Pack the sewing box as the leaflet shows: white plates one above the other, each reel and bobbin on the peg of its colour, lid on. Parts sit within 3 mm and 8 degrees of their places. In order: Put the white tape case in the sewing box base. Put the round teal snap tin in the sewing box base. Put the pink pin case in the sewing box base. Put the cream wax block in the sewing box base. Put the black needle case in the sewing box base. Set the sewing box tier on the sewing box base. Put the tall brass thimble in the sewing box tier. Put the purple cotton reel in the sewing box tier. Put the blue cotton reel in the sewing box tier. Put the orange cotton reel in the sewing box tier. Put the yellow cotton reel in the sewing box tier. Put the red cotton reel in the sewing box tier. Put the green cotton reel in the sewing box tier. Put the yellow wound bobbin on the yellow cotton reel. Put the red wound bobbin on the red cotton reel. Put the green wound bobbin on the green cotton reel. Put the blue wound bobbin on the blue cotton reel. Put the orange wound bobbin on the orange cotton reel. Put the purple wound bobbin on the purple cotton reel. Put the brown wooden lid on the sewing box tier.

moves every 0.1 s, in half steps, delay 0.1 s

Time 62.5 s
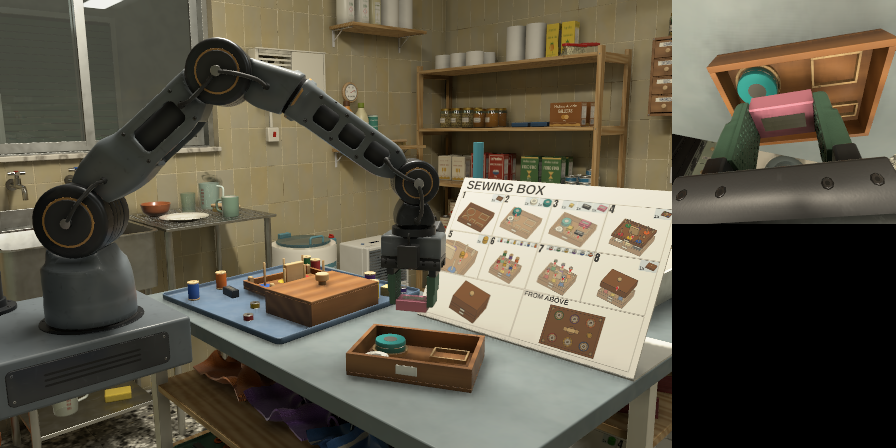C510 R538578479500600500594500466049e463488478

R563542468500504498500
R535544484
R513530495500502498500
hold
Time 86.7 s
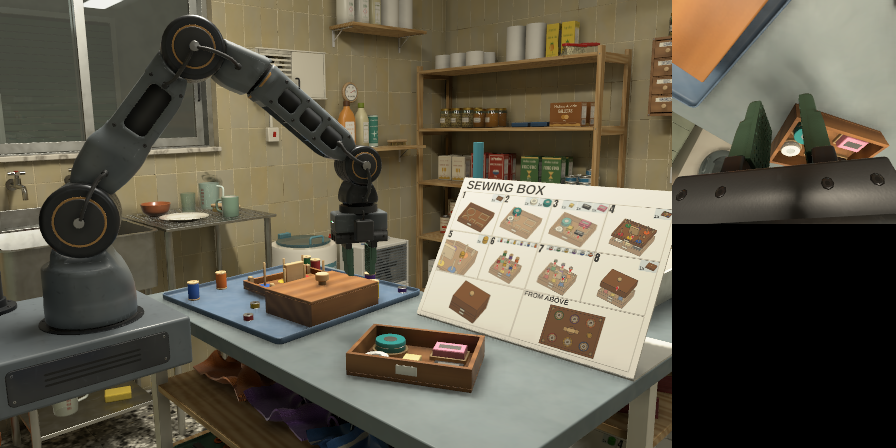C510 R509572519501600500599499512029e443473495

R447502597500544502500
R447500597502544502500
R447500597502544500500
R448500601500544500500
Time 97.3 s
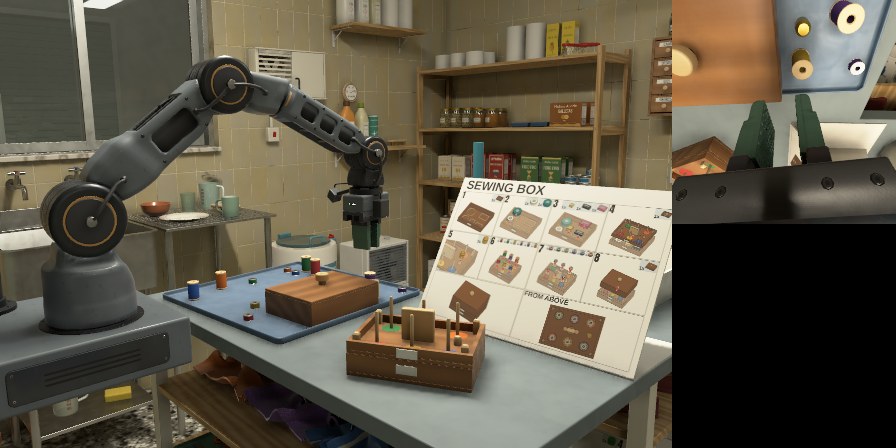C510 R516571559500600500563500578023e453490515

R493572534500506500500
R497558515500506500500
R501532504
hold
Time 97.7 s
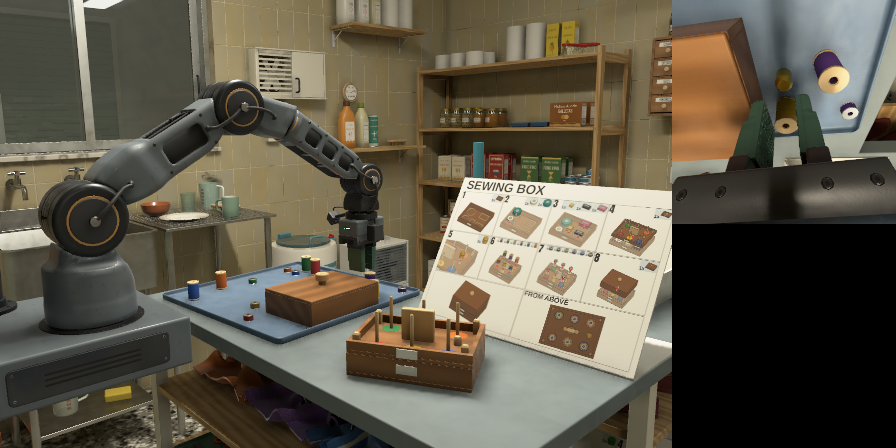C510 R515585565500600499567501575023e456497519

hold
hold
R500514500
R498528500
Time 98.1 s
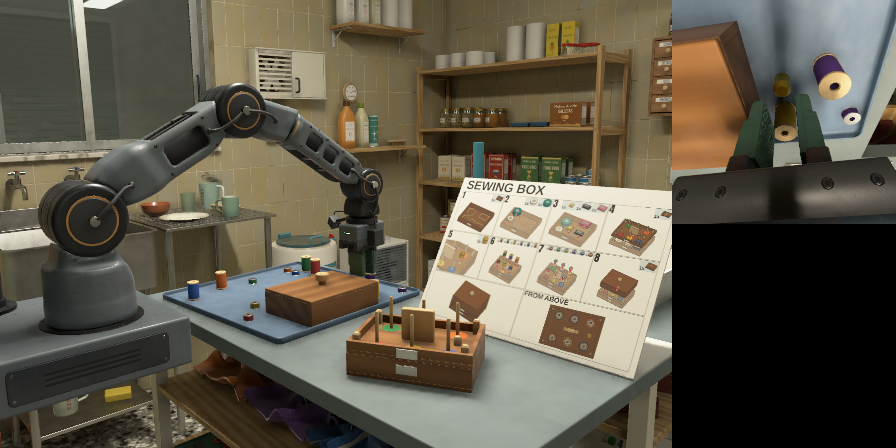C510 R515586565500600500567500575023e456498519

R498540500
R500542500
R500536500
R500530498
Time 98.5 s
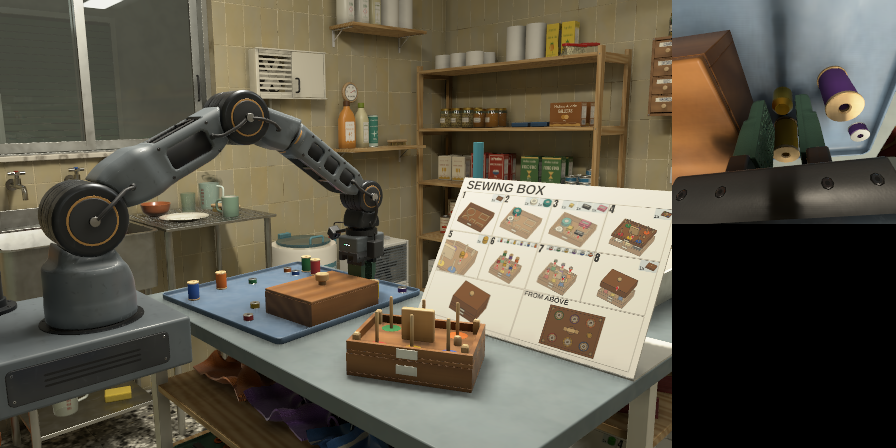C510 R515594565500600500567500575023e458502521

R500516498
hold
hold
R500500500502498500491
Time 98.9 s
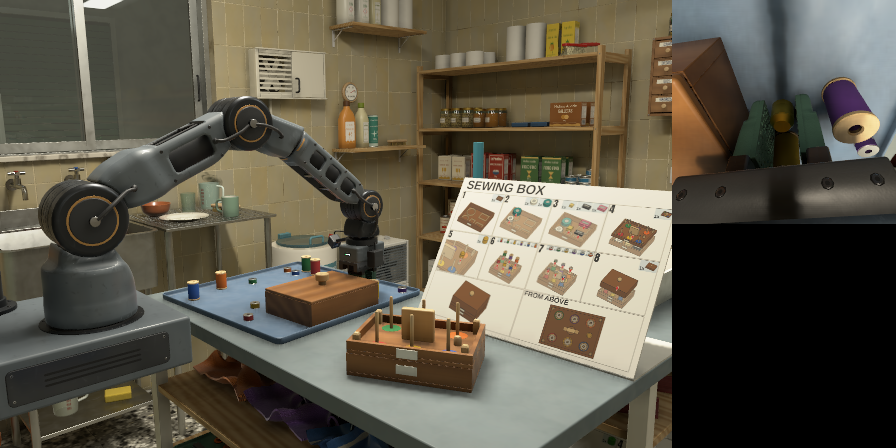C510 R515597565500600500567500575023e458503521

hold
R500500500500500500500
hold
hold
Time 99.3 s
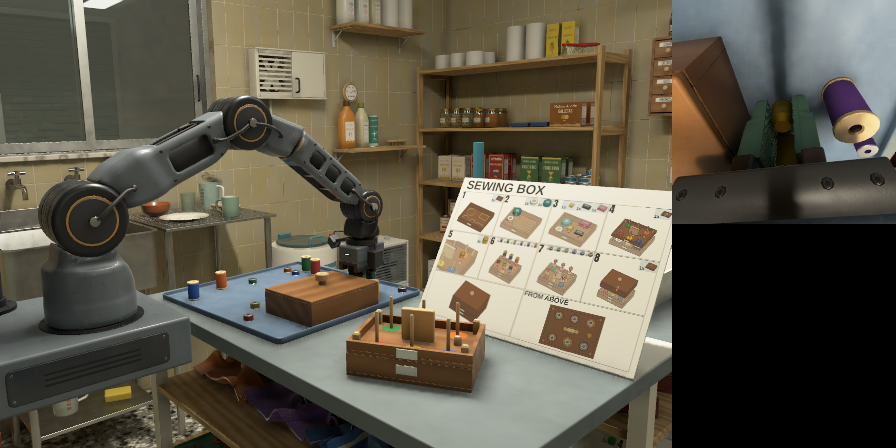C510 R515597565500600500566500575018e458502521

hold
R500476500
R500450500
R500422498500504500500
R503406493500510500500
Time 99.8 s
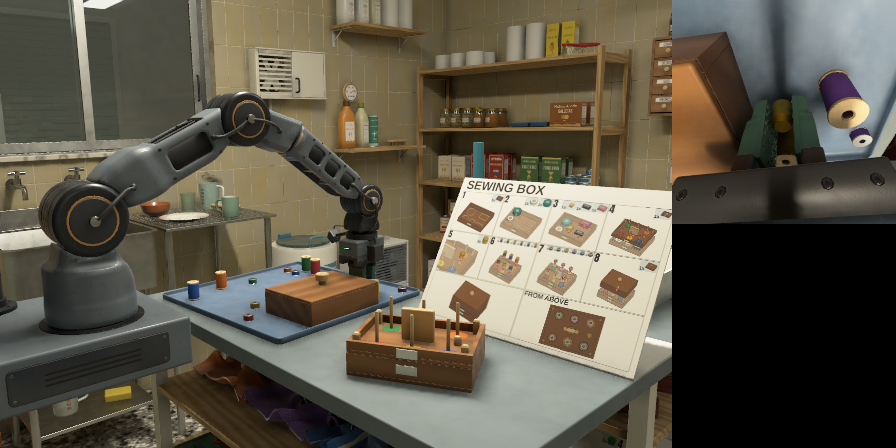C510 R515590565500600500566500575018e456497519

R509402476500520500500
R515410454500528500500
R522430430500532502500
R526448413500532502500
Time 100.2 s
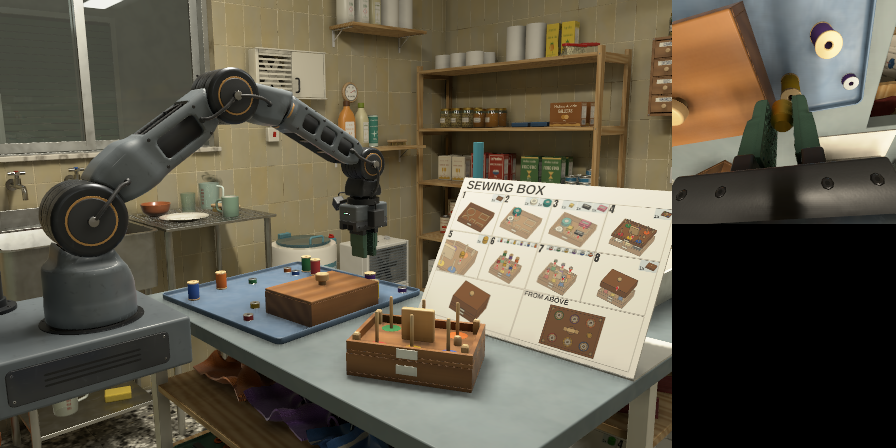C510 R517570558501600501577499563018e453487512

R530468402498530500500
R532480399498530500500
R533490397500532500500
R533496397500532500500
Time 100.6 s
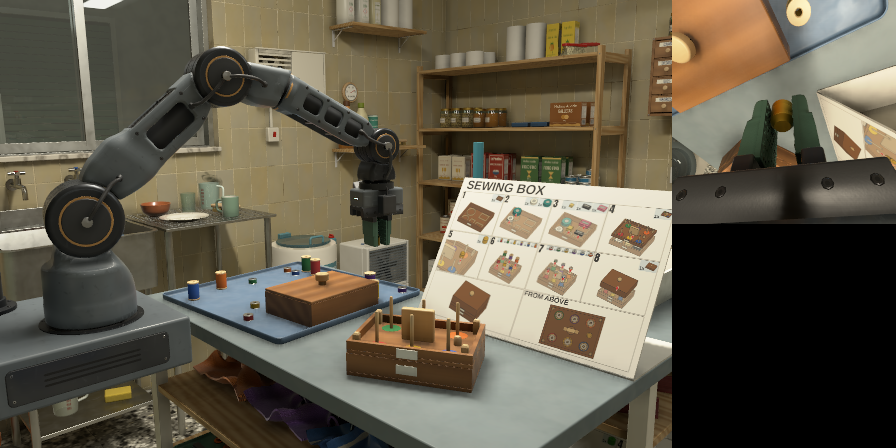C510 R524564537500600501590500543018e453482501

R533498397498530500500
R533500397498530500500
R533500395500532500500
R531500397500532498500
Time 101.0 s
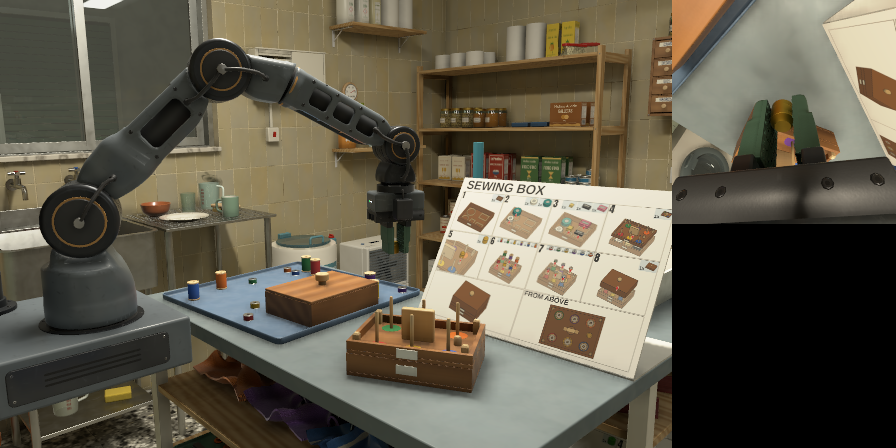C510 R531564515500600501598500522018e456482492

R531500397500530498500
R533502397500530500500
R533504397500530500500
R533508397498532500500
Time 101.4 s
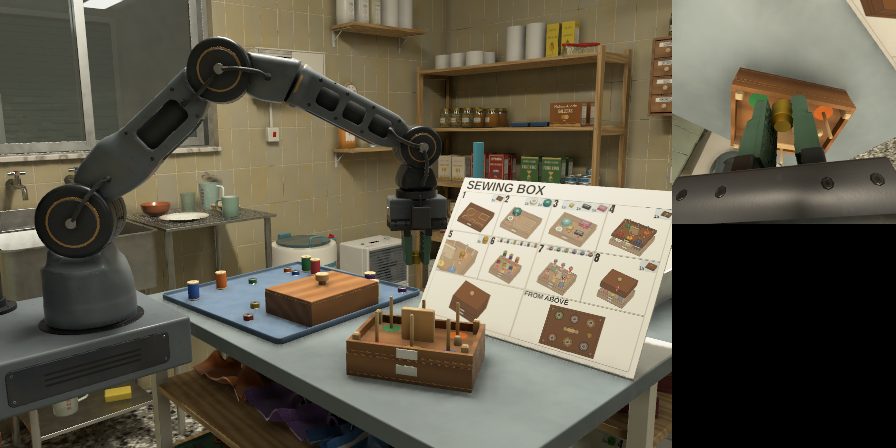C510 R538564493500600501600500499018e460484483

R532514399498532500500
R532524403500530500500
R528544412500530498500
R522562430500528498500
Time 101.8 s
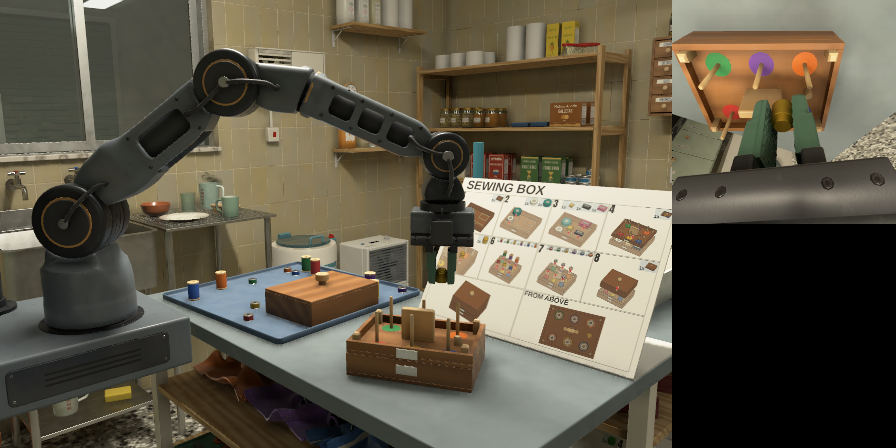C510 R545568471500600501597500476018e466491474

R512566459498520500500
R505556487
R500534500500502498500
hold
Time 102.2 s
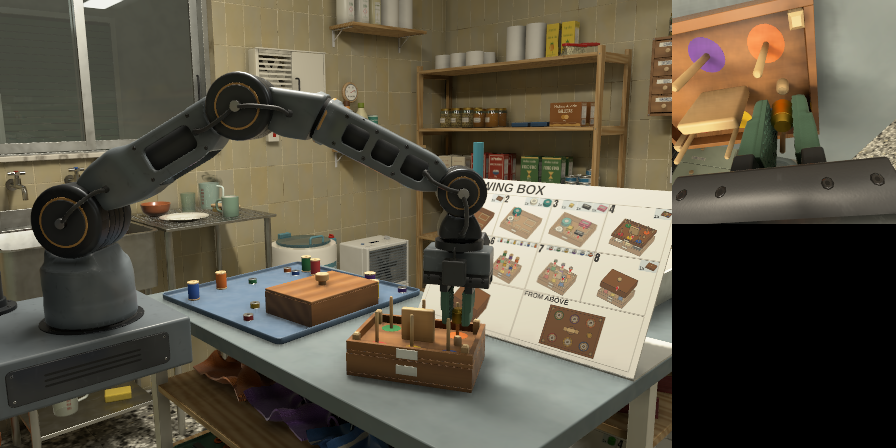C510 R547581463500600500593500464018e470498471

hold
R500500502
hold
hold
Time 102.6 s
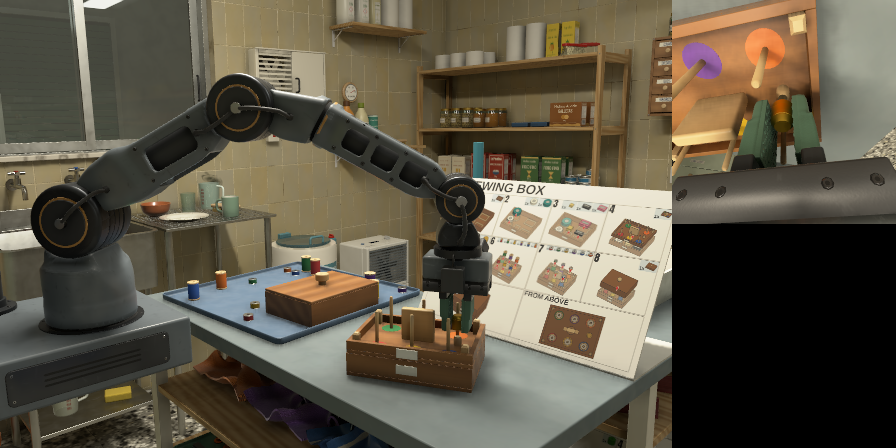C510 R547581464501600501593499464018e469497471

R500504500
R500508500
R500514500
R500516500
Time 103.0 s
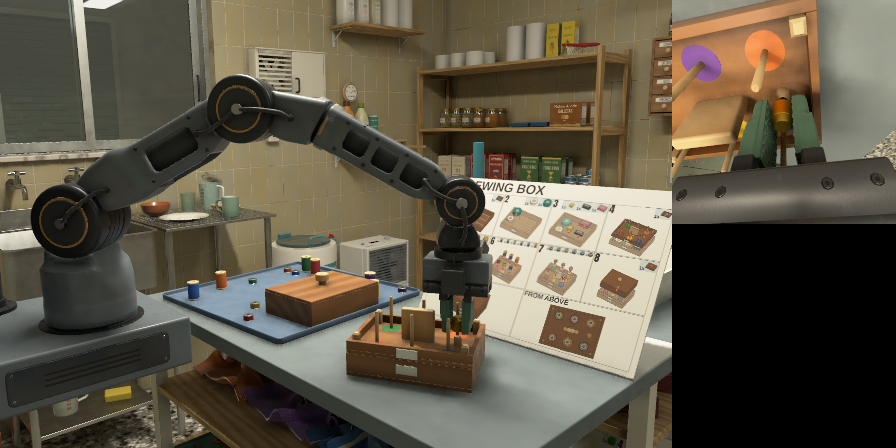C510 R547582464501600501593499464018e470498471

R500516500
R500512500
R500512500
R500512500
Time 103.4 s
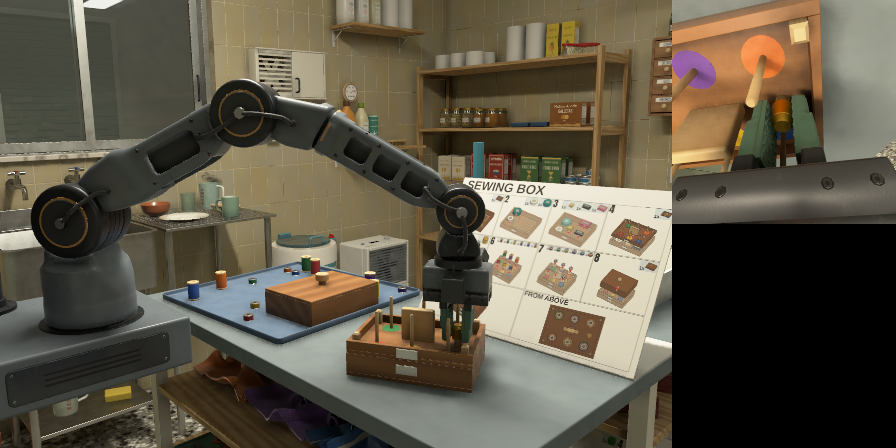C510 R547585464501600501593499464018e471500471

R500512500
R500510500
hold
hold
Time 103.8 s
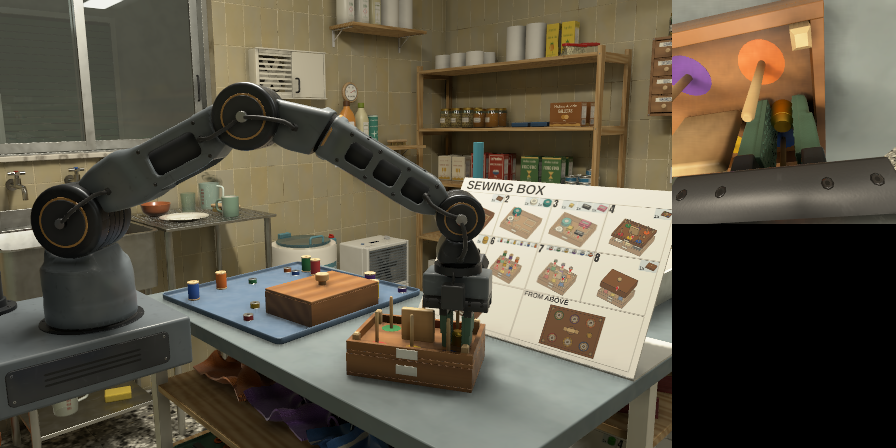C510 R547588464501600501593499464018e471501471

R500502500498500500510
R500502500498500500506
hold
hold
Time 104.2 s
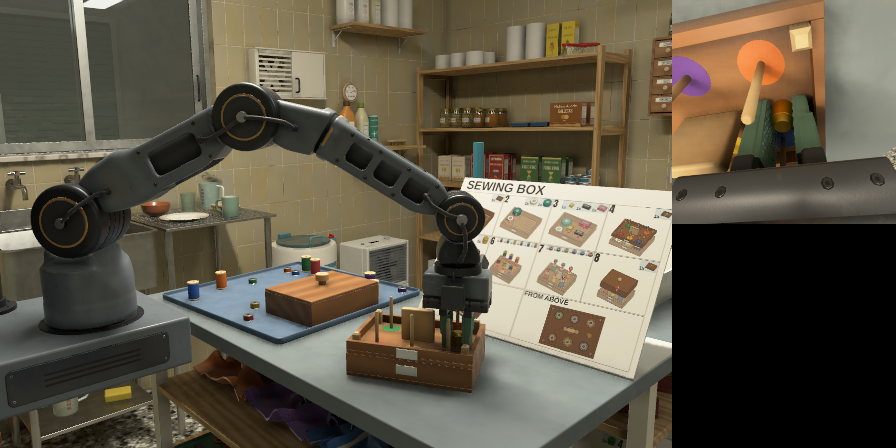C510 R547588464501600500593499464027e471501471

hold
hold
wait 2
R500476500
R500448502
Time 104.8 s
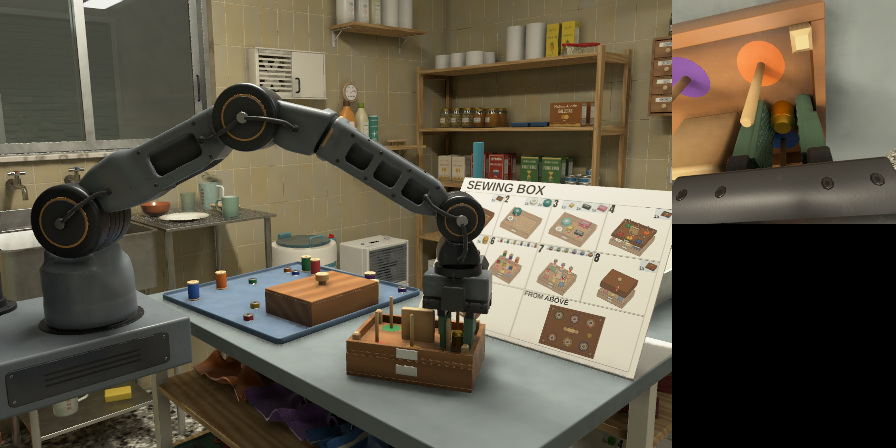C510 R547588464501600500593499464024e471500471

R498420502
R498406509500502500518
R490420541
R482446578
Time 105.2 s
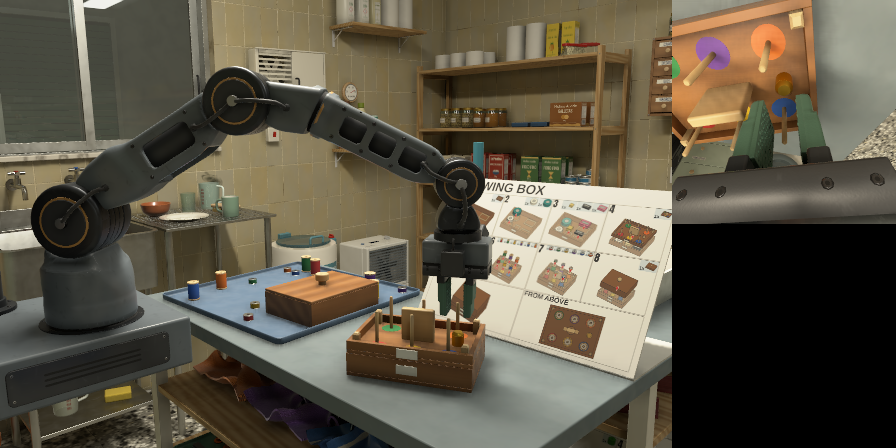C510 R547570465501600500593499463024e466492473

R477470601500502502500
R476486605
R474494608500502500500
R472498610500502500500
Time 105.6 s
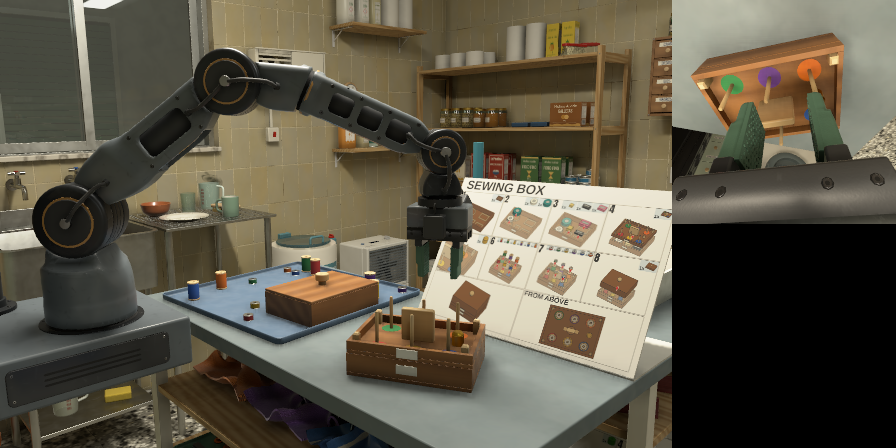C510 R542565486501600500593499462042e461486483

R474500608
R474502608502502500500
R474500608502504500500
R474498608
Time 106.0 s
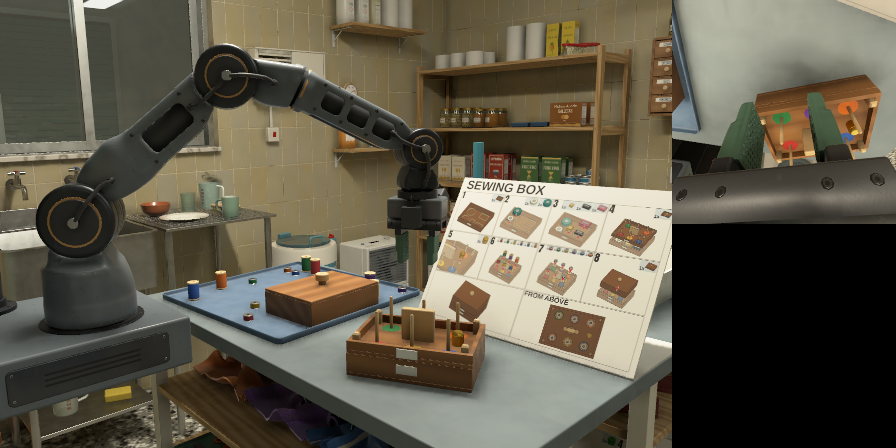C510 R536565510501600500592499461042e458484493

R474500608500502502500
R474500608
R474500610500502500500
R474502608
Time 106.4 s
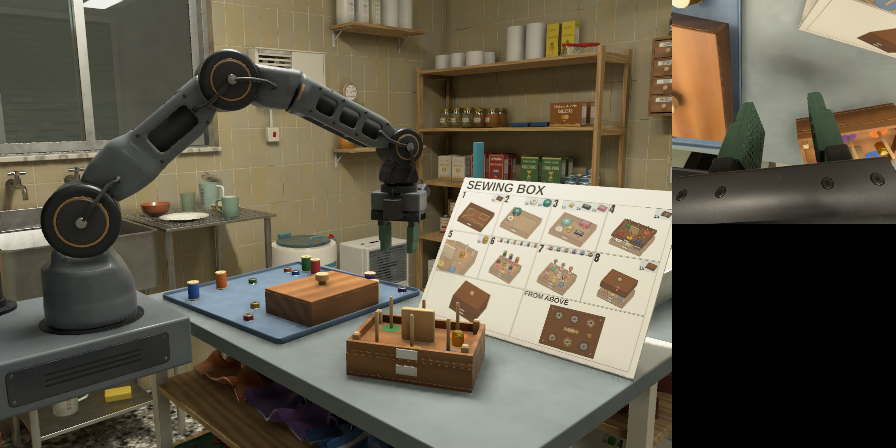C510 R530564533500600500591500459042e457487503

R476504605500502500500
R476508605502502500500
R474518608502502500500
R475532602500502500500
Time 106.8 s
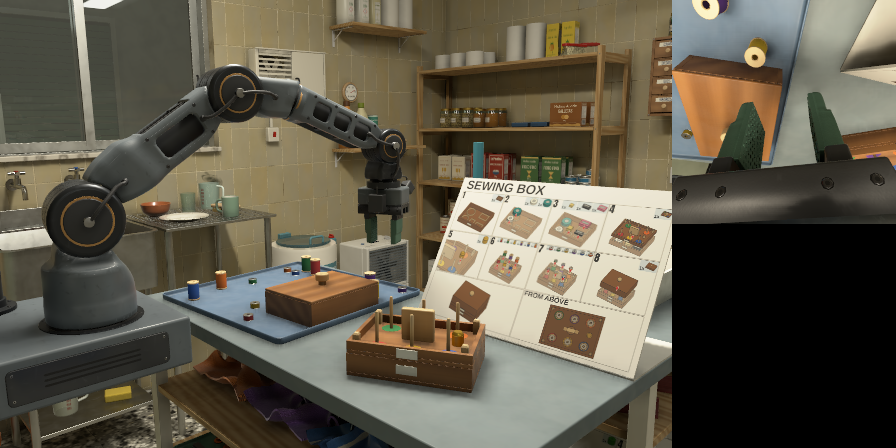C510 R525566556500600500591500458042e456493514

R478552591500502500500
R483566575502502500500
R490568547502502500500
R496560521
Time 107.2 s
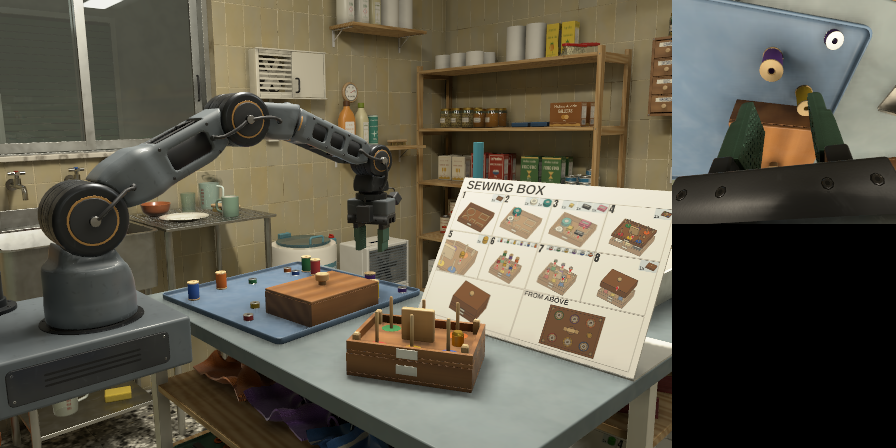C510 R520577575500600500590500456042e457505523

R499536504
hold
hold
hold
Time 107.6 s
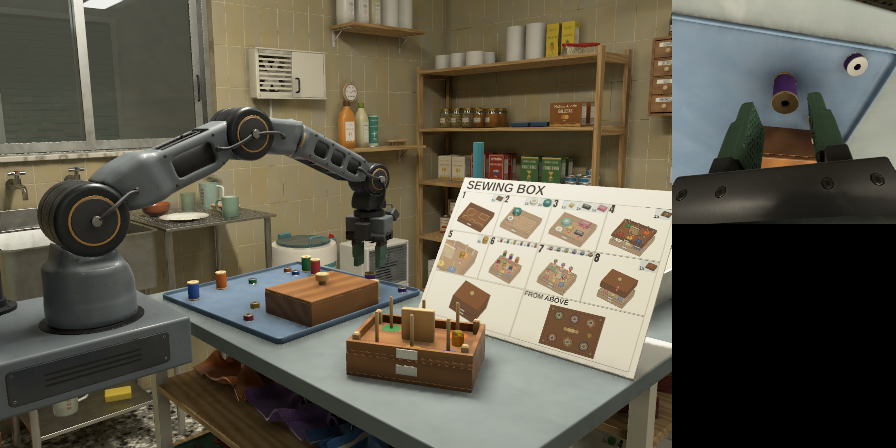C510 R520584576500600500590500456042e458507524

hold
hold
R500514500
R502528500
R502534500
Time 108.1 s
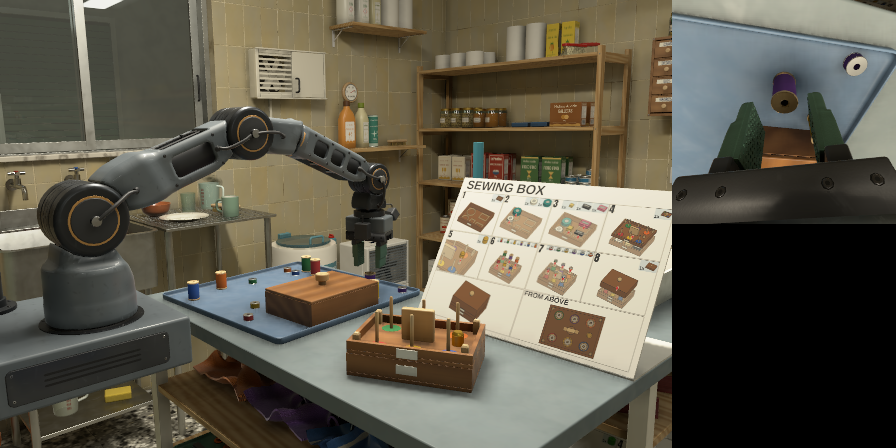C510 R520586576500600500590500456042e459508525

R500532498
R500532498
R500528500
R500516500
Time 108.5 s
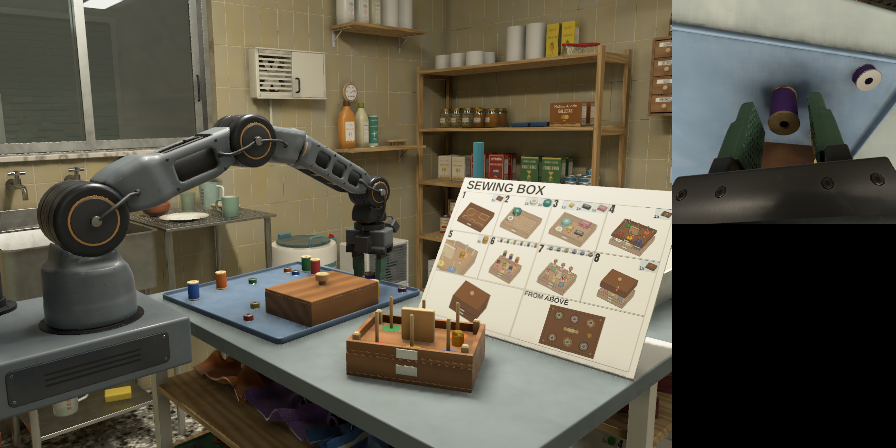C510 R520592576500600500590500456042e460512525

hold
R500500500
R500500500500500500480
hold
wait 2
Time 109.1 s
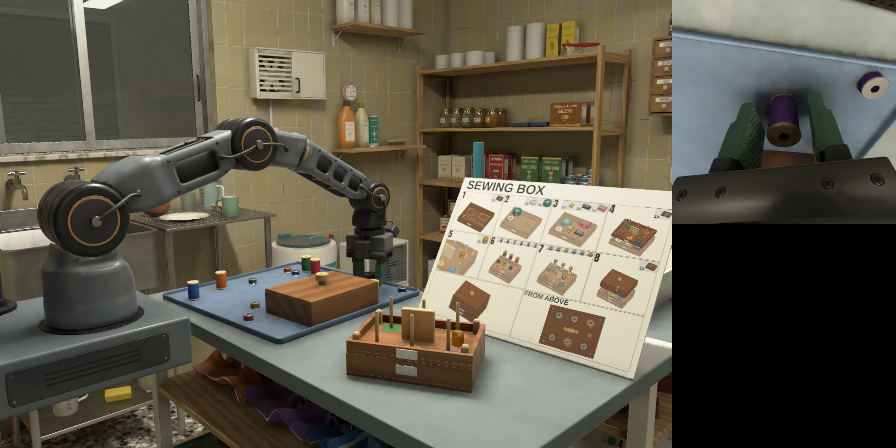C510 R520594576500600500590500456042e460512525

hold
hold
hold
hold
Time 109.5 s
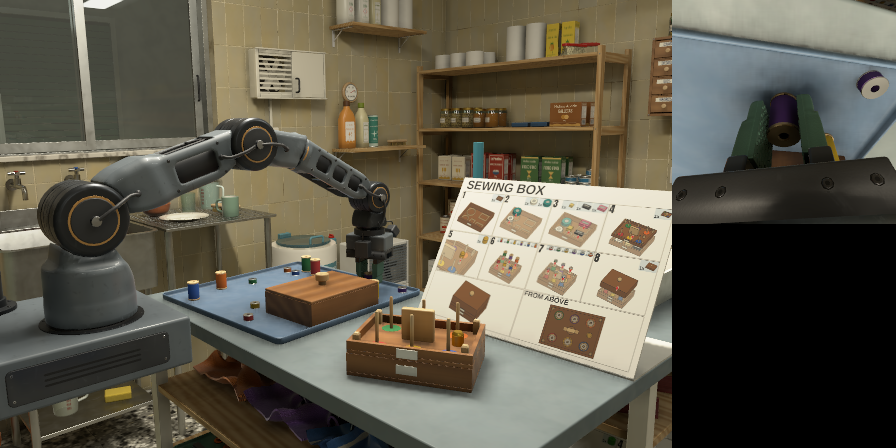C510 R520594576500600500590500456025e460512525

R500478500
R502452498
R503424487500502500500
R504412472
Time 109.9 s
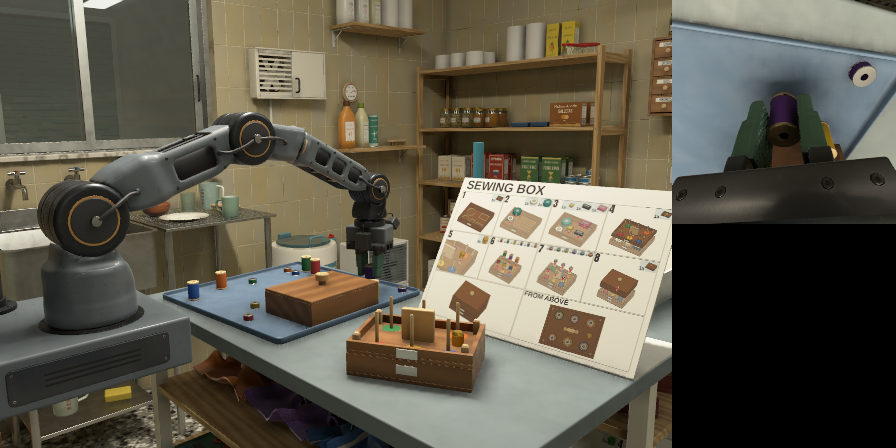C510 R520585575501600500589500455025e458507524

R508412449
R512426430
R516444413
R516462403500502502500
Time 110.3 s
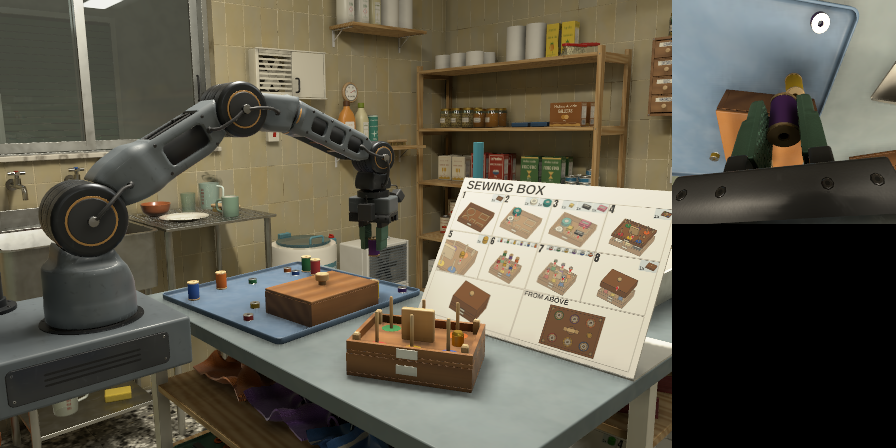C510 R523569561501600500589500455025e456493515

R517478396
R518488394
R520494393
R518498394498502498500
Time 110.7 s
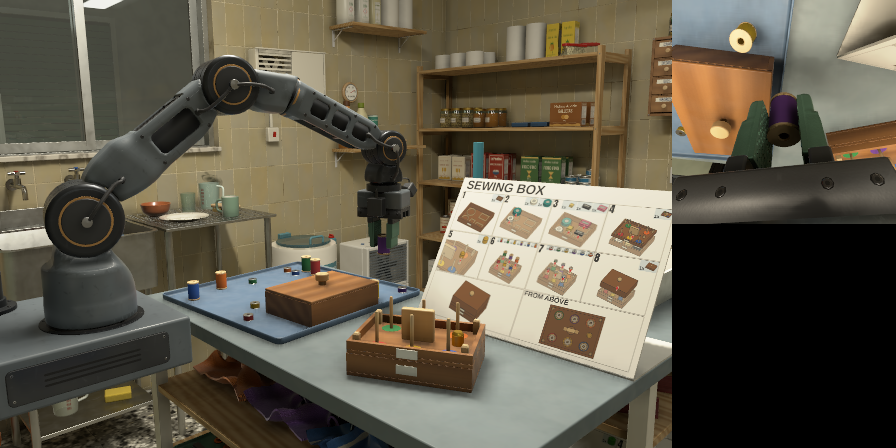C510 R527565538500600501589501454025e455486503

R518500394
R518500394
R518500394
R518500394500502500500
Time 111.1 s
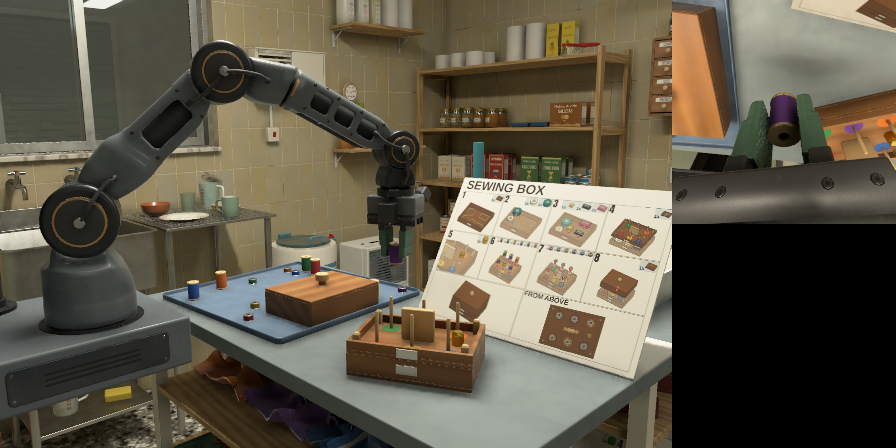C510 R531565515501600500589500454025e456482493

R518500394
R520500393
R519500396
R518502402500502500500
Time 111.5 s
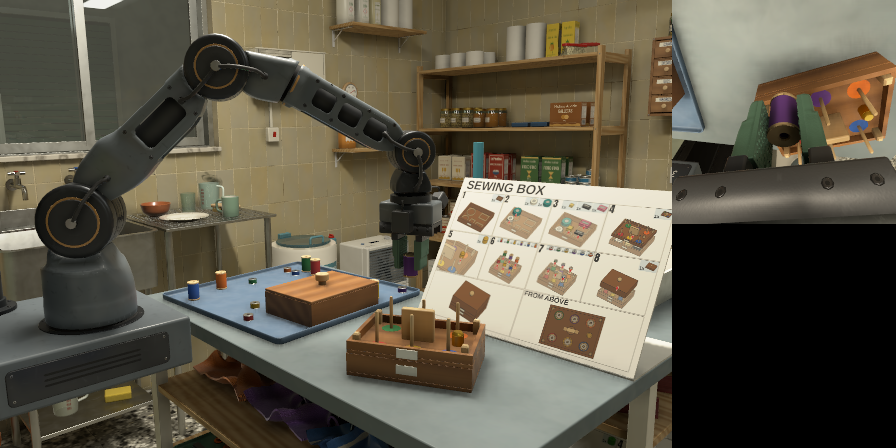C510 R535565493501600501588500453025e457482484

R514512421
R509520447
R504516472498500500500
hold
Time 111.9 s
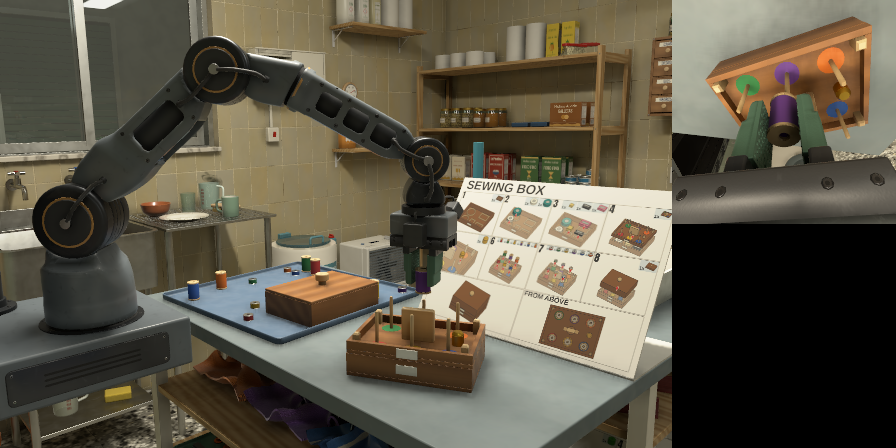C510 R537568480500600501588500452025e460484479

hold
hold
hold
R500502502
R500504502
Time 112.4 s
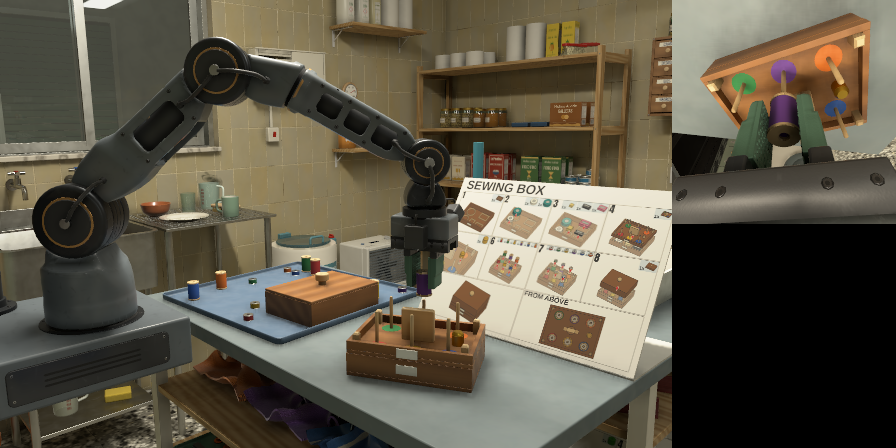C510 R537569480500600500588500452025e460484479

R500508502
R498512500
R498514500
R500516500
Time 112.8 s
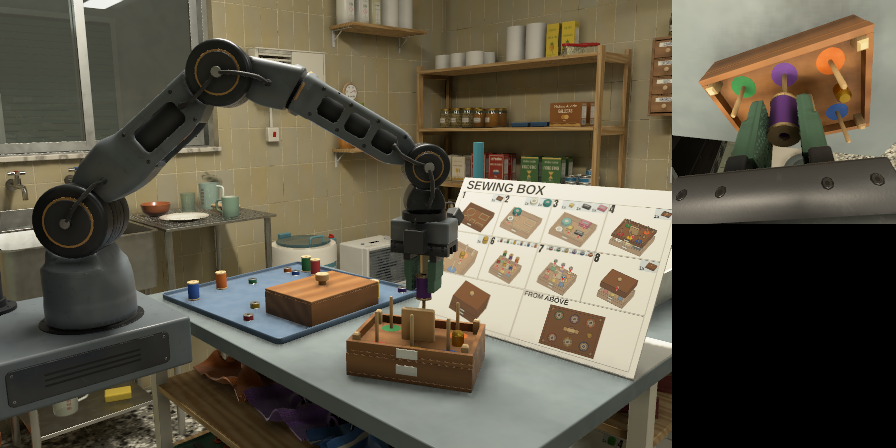C510 R537571480500600500588500452025e460485479

R502524500
R500532500
R500540500
R500542500
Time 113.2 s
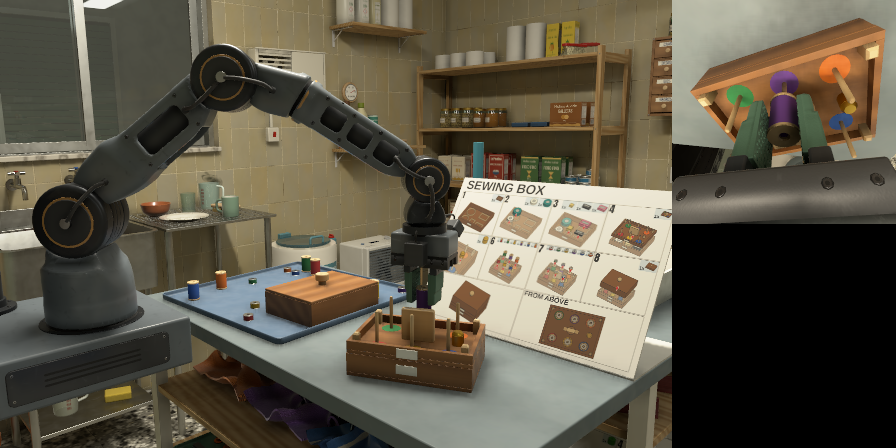C510 R537578480500600500588500452025e463487479

R500534500
R500526500
R500516500
R500512500
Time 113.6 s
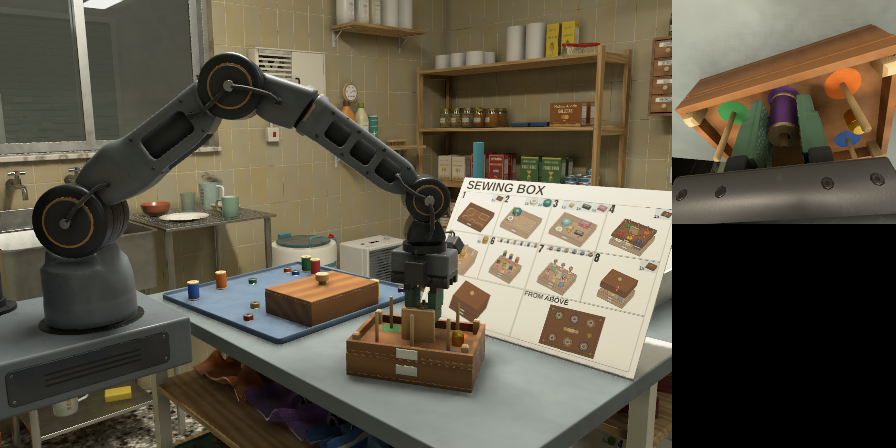C510 R537584480500600500588500452025e465490479

R500506500
hold
hold
R500500500500500500510
R500500500500500500507
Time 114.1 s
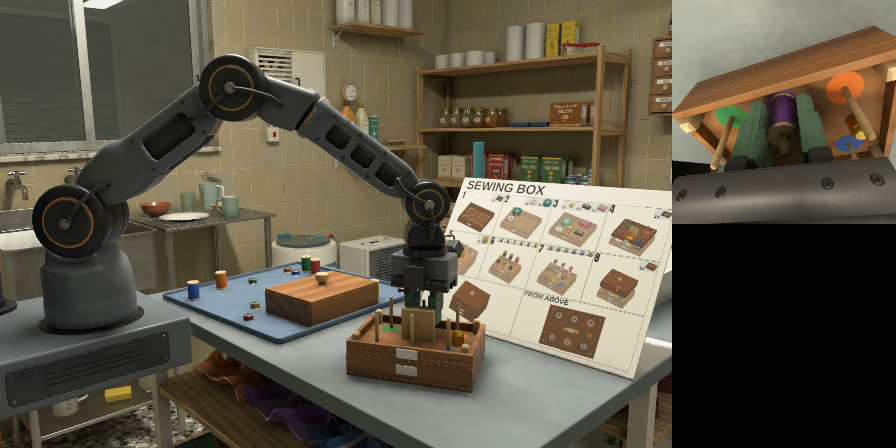C510 R537584480500600500588500452025e465490479

hold
hold
hold
hold
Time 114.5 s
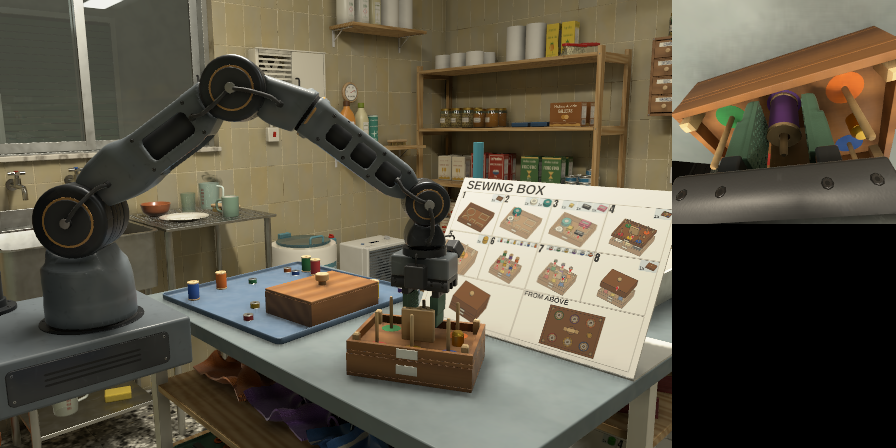C510 R537584480500600500588500452032e465490479

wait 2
R500478500
R498452502
R488426509
R472416520500500500510
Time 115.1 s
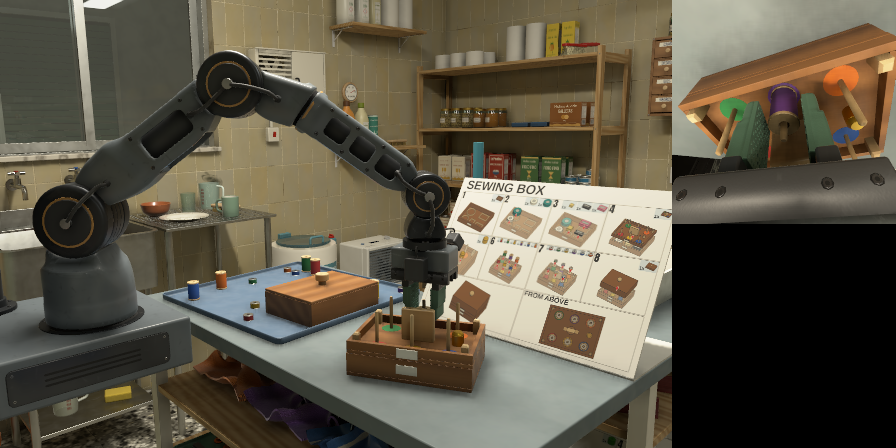C510 R537578481500600500588500452032e461485479

R447432538500502500500
R425458553
R415476561
R411486564500502500500
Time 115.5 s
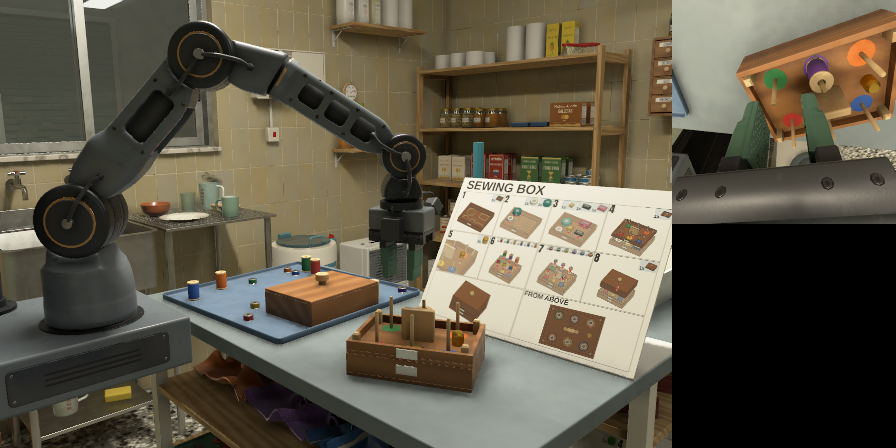C510 R524565489501600500587499451034e448474483

R410494566
R409498564500502502500
R409500564500502502500
R410502566
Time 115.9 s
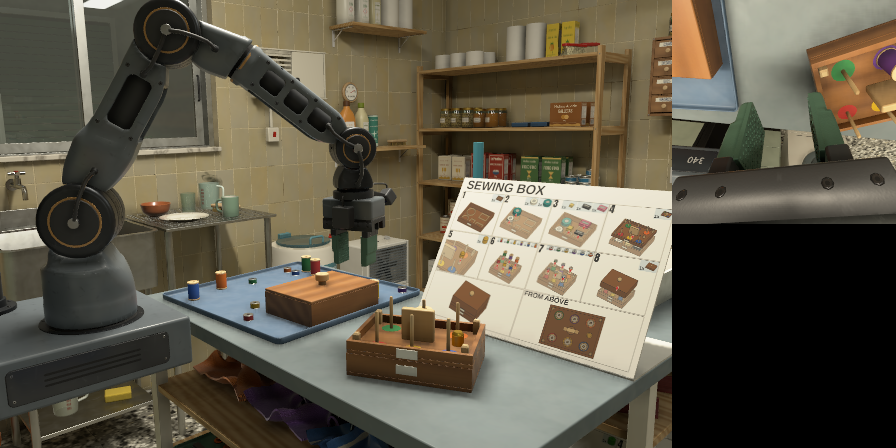C510 R505564503501600500587499450042e434466487

R410502566500502502500
R411500564
R409500564500502502500
R410500566
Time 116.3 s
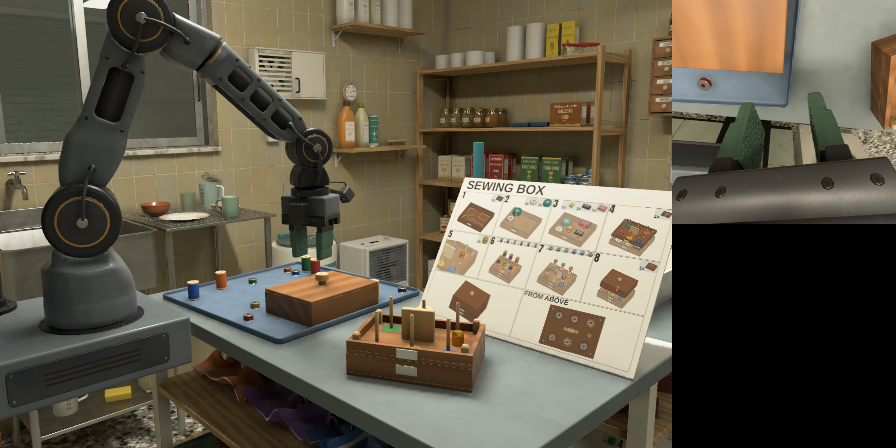C510 R486563517501600500586499449042e423462488

R410500566500502500500
R409500564
R411502564502502502500
R410502566
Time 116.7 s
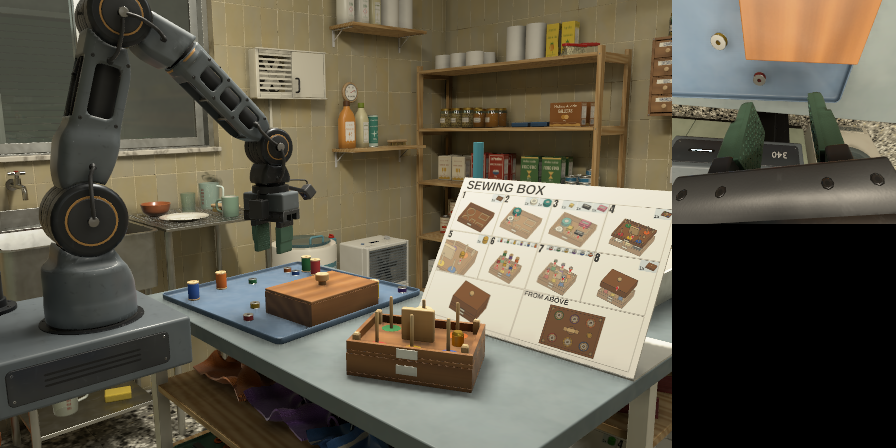C510 R466563531501600500585499448042e414461489

R410500566500502502500
R410500566
R412506566500502502500
R410512566
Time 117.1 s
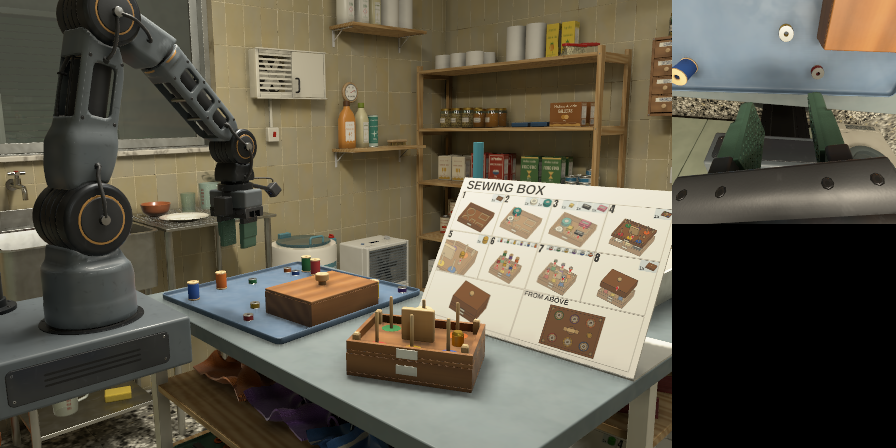C510 R447564545501600500585499447042e410460491

R412522566500502502500
R417534563
R426554555502502500500
R440570544
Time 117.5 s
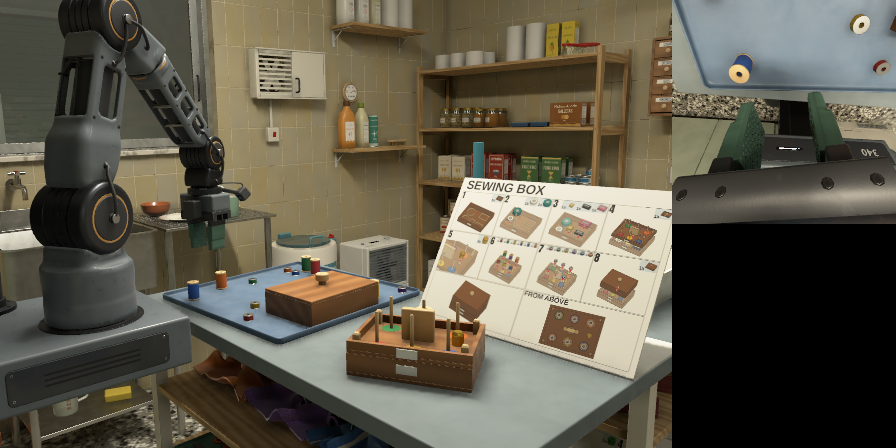C510 R429569558500600499584499445042e409463501

R461572529500502502500
R481562516
R495536505
R498512500
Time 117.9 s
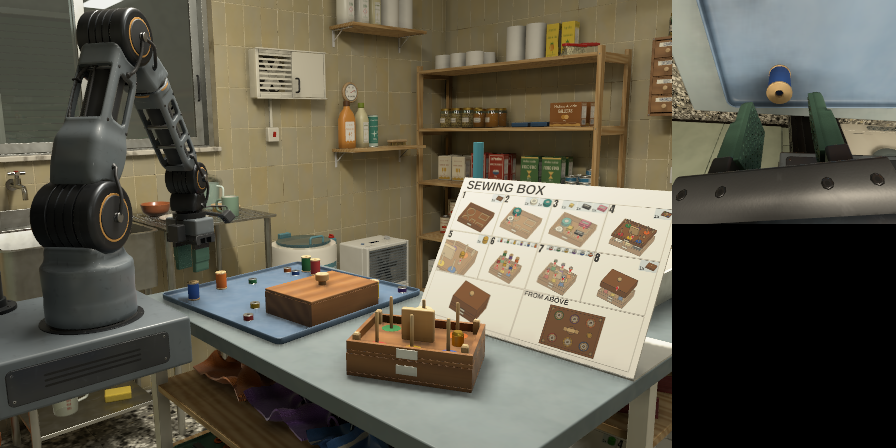C510 R422583563500600499583500444042e410467512

hold
hold
R501514504
R501524506500502500500
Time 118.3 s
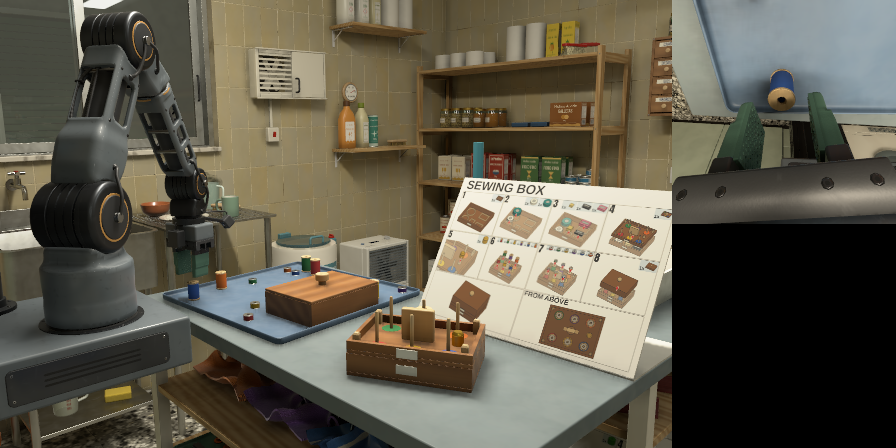C510 R422584563500600500583500444042e410467513

R499526506
R498522502
R500522500
R502522500
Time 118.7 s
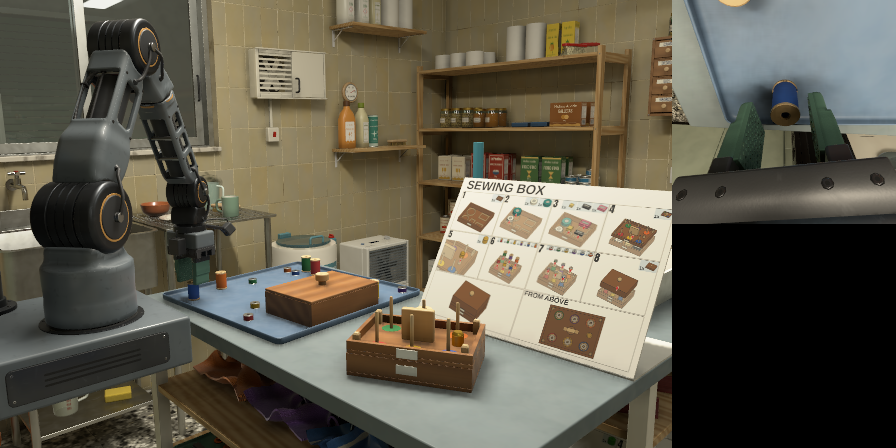C510 R421589564500600500583500444042e411470517

R500514500
hold
R500500500
R502500500502500500480
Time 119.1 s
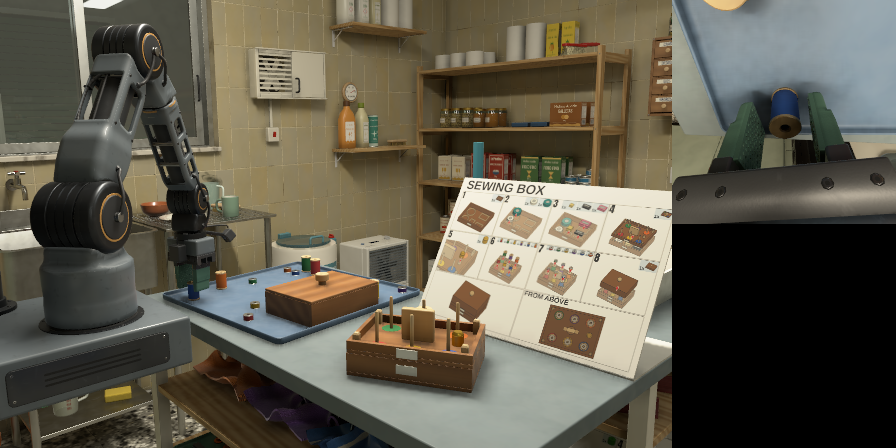C510 R421592564500600500583500444042e411471519

hold
R500500500500500500500
hold
hold
